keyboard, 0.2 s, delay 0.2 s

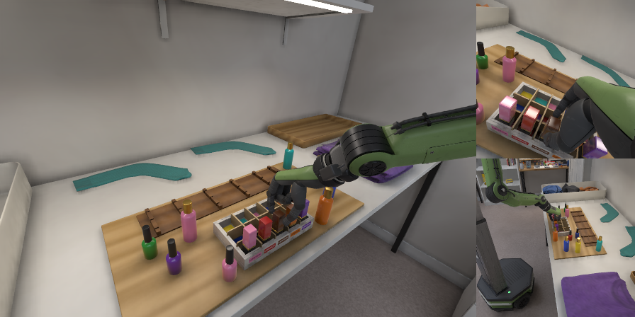R 104 327 382, -20 97 -12, -58 -2 82, 16, tips 16 25 124, 15 69 125, 7 43 71, -10 41 63. Base. Camera 418, 2 45 89, 100 -3 0

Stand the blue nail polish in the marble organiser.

> d2 r19 w10 i2 l2
